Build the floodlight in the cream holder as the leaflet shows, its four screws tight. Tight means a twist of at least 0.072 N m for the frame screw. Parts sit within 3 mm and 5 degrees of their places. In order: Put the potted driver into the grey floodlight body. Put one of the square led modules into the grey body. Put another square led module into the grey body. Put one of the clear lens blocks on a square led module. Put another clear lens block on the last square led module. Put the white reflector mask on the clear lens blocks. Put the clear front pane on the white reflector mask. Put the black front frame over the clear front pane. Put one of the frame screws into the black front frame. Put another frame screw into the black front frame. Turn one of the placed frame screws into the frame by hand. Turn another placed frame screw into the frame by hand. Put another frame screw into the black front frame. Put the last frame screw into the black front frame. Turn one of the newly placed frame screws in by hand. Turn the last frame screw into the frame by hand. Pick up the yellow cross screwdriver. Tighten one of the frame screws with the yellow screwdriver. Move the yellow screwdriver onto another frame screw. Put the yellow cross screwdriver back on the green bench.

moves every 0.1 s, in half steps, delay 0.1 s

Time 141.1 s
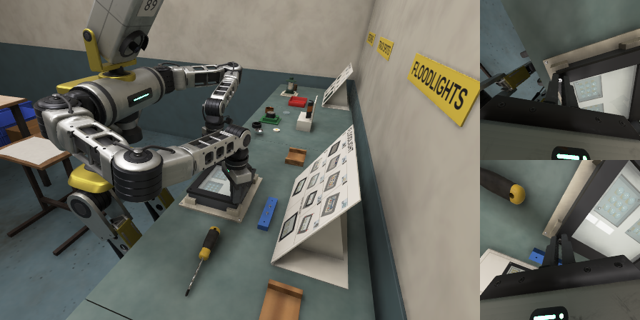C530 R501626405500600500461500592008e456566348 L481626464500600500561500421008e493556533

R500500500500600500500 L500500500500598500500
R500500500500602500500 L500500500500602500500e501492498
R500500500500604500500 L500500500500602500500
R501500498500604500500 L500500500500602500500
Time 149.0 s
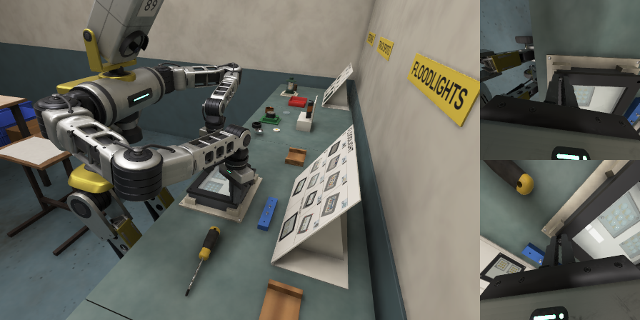C530 R501626405500600500440500580008e456565348 L481626464500600500586500450007e493557533

R500500500500602500500e500502500 L499500502500598500500e501490498
R500500500500604500500 L499500502500602500500
R500500500500604500500 L499500502502602501500
R500500500500606500500 L500500500502602501500e503488497
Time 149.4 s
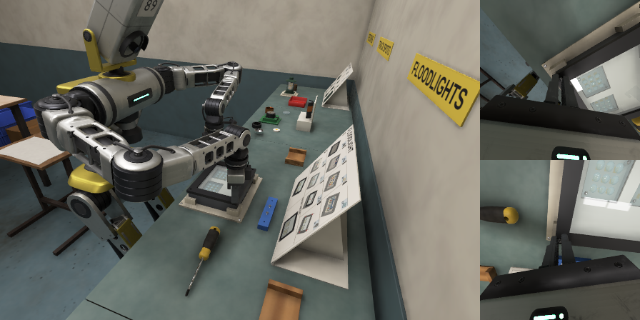C530 R501626405500600500507500600008e456566349 L481626464500600500535500406007e493555533

R501500498500606500500 L500500500500602500500
R501500498500604500500 L500500500500602500500
R501500498500604500500 L500500500500602500500
R501500498500606500500 L500500500500602500500e501488498
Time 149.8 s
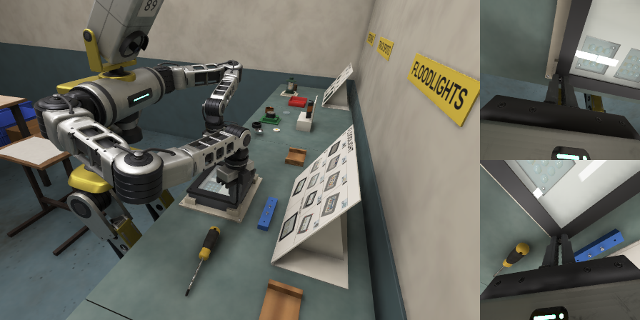C530 R501626405500600500576500565008e456568349 L481626464500600500459500409007e493554533

R499500497500606500500 L500500500500602500500
R499498497500604500500 L498500499500602500500
R499498497500604500500 L498500499500602500500
R499500497499604502500 L498500499499602502500
